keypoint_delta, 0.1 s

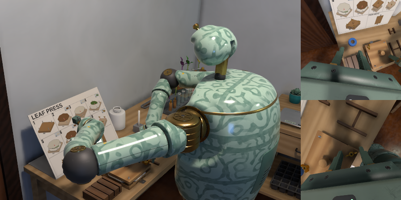R 17 870 1257, -5 91 41, 100 2 8, 50. L -231 736 1095, -27 80 54, 89 0 45, 42. Base. Camera 1759, 2 42 91, 100 -4 0

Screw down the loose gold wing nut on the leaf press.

R499495500501501500501501500 L500500500 B500500500
